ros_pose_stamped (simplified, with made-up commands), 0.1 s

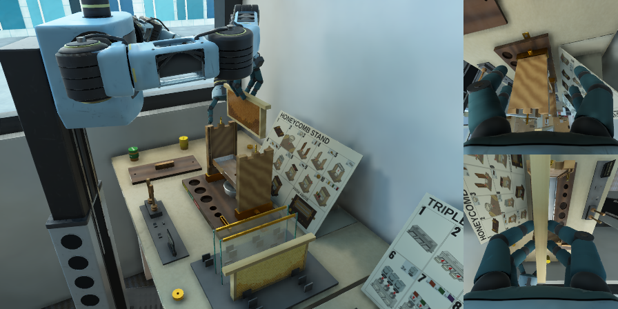R 430 109 402, 0 -1 -100, -95 -32 0, 14, tips 19 -15 130, 19 15 131, -19 15 131, -19 -15 131. L 394 353 220, 2 -51 -86, 100 4 0, 100, tips 19 58 131, 19 -58 131, -19 -58 131, -19 58 132. Base. Camera 243 -854 717, 13 87 -48, 99 -15 0
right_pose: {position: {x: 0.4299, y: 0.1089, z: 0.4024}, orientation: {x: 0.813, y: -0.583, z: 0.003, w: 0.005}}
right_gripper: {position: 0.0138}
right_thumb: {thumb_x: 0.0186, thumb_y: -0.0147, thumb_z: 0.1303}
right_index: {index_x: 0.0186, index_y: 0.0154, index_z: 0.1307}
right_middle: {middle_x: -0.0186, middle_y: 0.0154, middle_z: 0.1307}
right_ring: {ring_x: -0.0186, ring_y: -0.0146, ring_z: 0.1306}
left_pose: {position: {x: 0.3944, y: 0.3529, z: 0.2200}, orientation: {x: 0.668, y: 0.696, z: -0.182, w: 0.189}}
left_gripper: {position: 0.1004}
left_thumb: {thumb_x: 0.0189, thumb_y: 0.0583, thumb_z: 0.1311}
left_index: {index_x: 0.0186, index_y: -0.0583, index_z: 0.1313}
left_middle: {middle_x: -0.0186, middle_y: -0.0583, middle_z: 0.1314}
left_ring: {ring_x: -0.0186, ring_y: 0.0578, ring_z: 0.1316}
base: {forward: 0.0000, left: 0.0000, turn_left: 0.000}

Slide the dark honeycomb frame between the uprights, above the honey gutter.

right_pose: {position: {x: 0.4255, y: 0.1176, z: 0.3521}, orientation: {x: 0.811, y: -0.585, z: 0.001, w: -0.001}}
right_gripper: {position: 0.0003}
right_thumb: {thumb_x: 0.0186, thumb_y: 0.0010, thumb_z: 0.1227}
right_index: {index_x: 0.0186, index_y: -0.0116, index_z: 0.1168}
right_middle: {middle_x: -0.0186, middle_y: -0.0115, middle_z: 0.1168}
right_ring: {ring_x: -0.0186, ring_y: 0.0097, ring_z: 0.1174}
left_pose: {position: {x: 0.3946, y: 0.3518, z: 0.2195}, orientation: {x: 0.668, y: 0.697, z: -0.179, w: 0.188}}
left_thumb: {thumb_x: 0.0188, thumb_y: 0.0585, thumb_z: 0.1311}
left_index: {index_x: 0.0186, index_y: -0.0582, index_z: 0.1314}
left_middle: {middle_x: -0.0186, middle_y: -0.0591, middle_z: 0.1314}
left_ring: {ring_x: -0.0186, ring_y: 0.0579, ring_z: 0.1316}
base: {forward: 0.0000, left: -0.0001, turn_left: 0.000}
